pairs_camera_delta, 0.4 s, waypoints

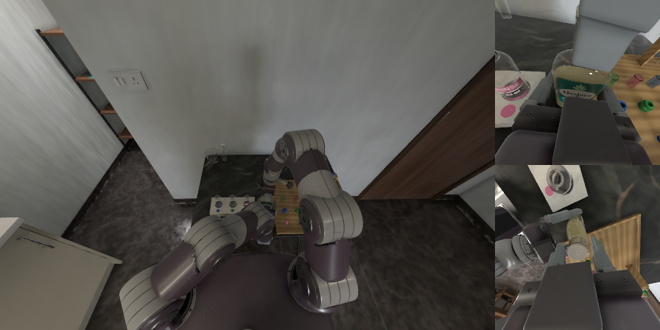R 104 149 843, -1 65 76, 18 -74 64, 50. L 105 206 918, 14 -47 87, 99 11 -10, 79. Base. Head -6 49. Camera 892, 0 -66 -75

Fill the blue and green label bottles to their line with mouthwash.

R: position x=+0 y=+0 z=+0 rotation rx=-0.1 ry=+33.4 rz=+38.1 | L: position x=+0 y=+0 z=+0 rotation rx=+0.1 ry=+0.0 rz=+0.0 grip=-10 | base forward=+0 left=+0 turn_left=+0.0
